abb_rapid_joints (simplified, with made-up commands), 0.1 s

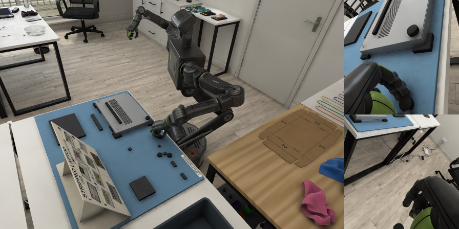R joints 99 105 -71 103 118 -88 -36, 303 -478 207, 0 0 -100, 77 64 0, 17, tips 17 24 107, 17 70 108, 7 43 74, -10 40 66, -21 39 59. L joints 74 119 -91 122 114 -43 -43, 269 443 24, 0 0 -100, -85 53 0, 21, tips 15 -27 125, 24 -63 126, 6 -63 125, -10 -40 66, -21 -39 59. Torso joints 260. Base. Camera 491 1351 954, -23 -74 -64, -97 24 7
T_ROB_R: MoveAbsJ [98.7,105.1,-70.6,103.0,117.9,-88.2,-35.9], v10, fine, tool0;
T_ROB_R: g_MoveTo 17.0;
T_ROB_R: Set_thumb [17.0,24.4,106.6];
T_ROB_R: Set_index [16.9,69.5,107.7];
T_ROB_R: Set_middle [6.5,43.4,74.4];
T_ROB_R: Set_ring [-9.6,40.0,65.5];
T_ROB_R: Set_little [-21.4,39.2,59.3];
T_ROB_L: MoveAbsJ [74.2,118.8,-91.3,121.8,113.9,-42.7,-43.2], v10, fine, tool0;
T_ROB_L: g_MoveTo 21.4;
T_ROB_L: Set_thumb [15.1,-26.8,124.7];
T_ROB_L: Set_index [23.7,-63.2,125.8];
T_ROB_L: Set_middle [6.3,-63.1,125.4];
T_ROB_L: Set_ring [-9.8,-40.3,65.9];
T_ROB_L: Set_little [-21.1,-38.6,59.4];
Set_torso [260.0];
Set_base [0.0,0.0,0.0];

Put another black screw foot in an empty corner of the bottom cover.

T_ROB_R: g_MoveTo 17.6;
T_ROB_R: Set_thumb [16.6,24.2,107.2];
T_ROB_R: Set_index [17.7,68.9,107.8];
T_ROB_R: Set_middle [6.5,43.3,73.6];
T_ROB_R: Set_ring [-9.7,40.0,64.9];
T_ROB_R: Set_little [-20.8,39.3,58.6];
T_ROB_L: MoveAbsJ [74.2,118.8,-91.5,121.8,113.9,-42.5,-43.4], v10, fine, tool0;
T_ROB_L: g_MoveTo 4.7;
T_ROB_L: Set_thumb [16.1,-40.8,120.7];
T_ROB_L: Set_index [22.7,-59.1,123.8];
T_ROB_L: Set_middle [6.3,-60.1,123.4];
T_ROB_L: Set_ring [-9.8,-40.3,63.0];
T_ROB_L: Set_little [-21.1,-38.6,56.4];
Set_base [-0.1,-0.1,0.0];
